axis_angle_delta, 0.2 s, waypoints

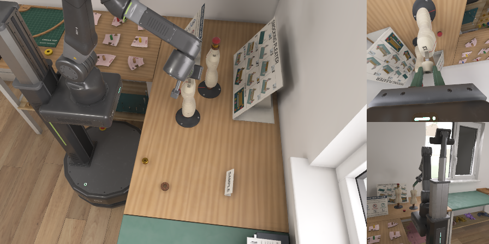R 497 -6 309, 12 63 -76, -98 19 0, 24. Base. Camera 541 -737 1096, -5 54 -84, 99 11 1

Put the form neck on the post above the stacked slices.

position: -0.1 0.0 -2.9; rotation: -0.13 -0.21 -0.97 0.5; gripper: 1.4
base: 0.0 0.0 0.0
